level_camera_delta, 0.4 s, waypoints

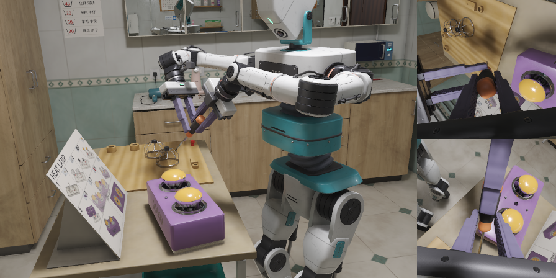R -72 366 1287, 28 82 -50, -75 -14 -65, 31. L -50 350 1268, -52 70 49, 39 70 -60, 31. Base. Camera 625, -1 30 95, 100 4 0

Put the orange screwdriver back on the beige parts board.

R501500500500501500470 L499500499500500500519 B500500500
